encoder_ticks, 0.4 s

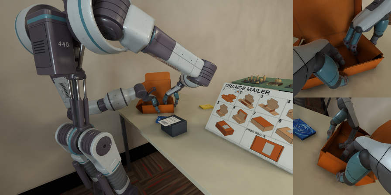R joints 59 32 -66 66 100 -77 -92, 666 -143 40, -1 3 -100, -39 92 3, 42, tips 22 32 153, 30 94 154, 5 94 154. L joints 19 15 -46 106 -9 -72 83, 569 -69 30, 17 -40 -90, -92 -40 1, 38, tips 21 -28 153, 30 -87 155, 5 -86 154. Torso joints 571. Base. Camera -433 -581 481, 82 50 -29, 50 -86 -9
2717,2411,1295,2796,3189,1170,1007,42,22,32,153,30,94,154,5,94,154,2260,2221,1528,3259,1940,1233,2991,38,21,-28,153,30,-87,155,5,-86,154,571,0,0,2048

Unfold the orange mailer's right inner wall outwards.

2720,2409,1290,2786,3175,1174,1006,28,22,34,152,30,85,154,5,88,154,2262,2218,1529,3251,1946,1232,2991,41,22,-28,153,30,-88,155,5,-91,156,570,0,0,2048
